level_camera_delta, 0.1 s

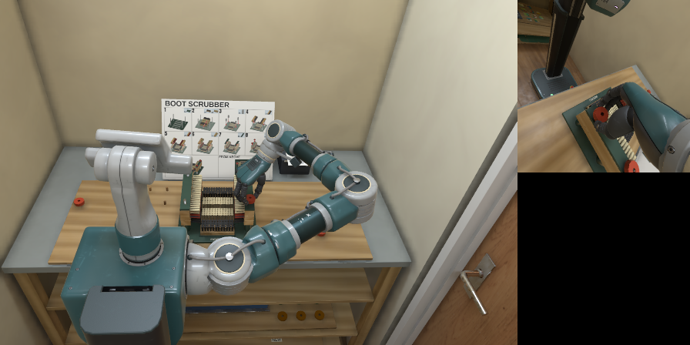R 33 832 870, 0 100 0, -83 0 -56, 24, tips 15 27 124, 24 66 125, 6 66 125, -10 43 56, -22 42 51. Base. Camera 996, 5 64 77, 100 -7 0

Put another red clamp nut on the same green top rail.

R500503500500500500485t501515496i498493498m500492497r500500500l500500500 B500500500
